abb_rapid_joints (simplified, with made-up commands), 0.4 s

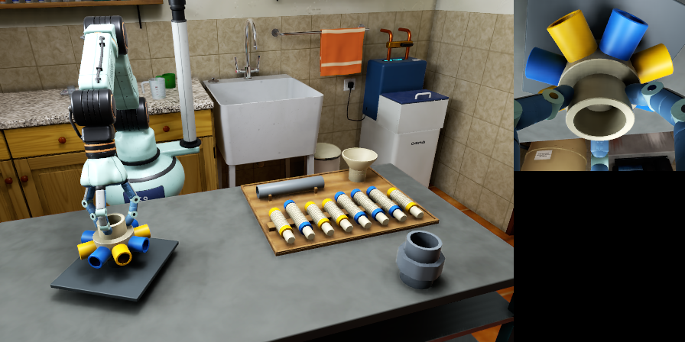R joints 6 28 80 -1 51 -55, 621 -66 138, 25 -4 -97, 63 77 13, 50, tips 0 -33 146, 30 17 147, -28 17 146. Torso joints 311. Base. Camera 1373 31 594, -86 27 -44, 31 95 -2
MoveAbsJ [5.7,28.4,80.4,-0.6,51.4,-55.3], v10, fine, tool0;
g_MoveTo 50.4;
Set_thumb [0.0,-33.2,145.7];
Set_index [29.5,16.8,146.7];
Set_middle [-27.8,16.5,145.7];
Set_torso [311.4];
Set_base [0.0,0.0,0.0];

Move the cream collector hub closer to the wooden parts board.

MoveAbsJ [1.5,17.4,97.2,-2.5,45.8,-49.9], v200, fine, tool0;
g_MoveTo 35.4;
Set_thumb [0.0,-2.8,131.6];
Set_index [-8.6,-5.0,122.7];
Set_middle [7.3,-4.5,123.7];
